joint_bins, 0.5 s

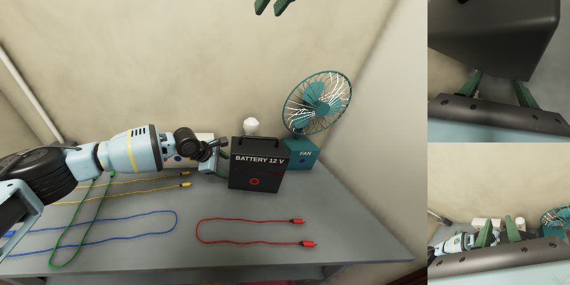R joints 151 23 -64 88 77 -86 43, 552 -44 1356, 77 36 -52, 43 -90 1, 28. L joints 116 29 -90 88 84 -45 -38, 633 17 911, 37 -57 -73, -90 0 -44, 70. Torso joints 370. Base. Camera 216 11 1292, 83 10 -54, 12 -99 0

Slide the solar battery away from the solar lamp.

128 128 128 128 128 128 128 66 132 118 123 135 108 127 159 162 128 128 128 128
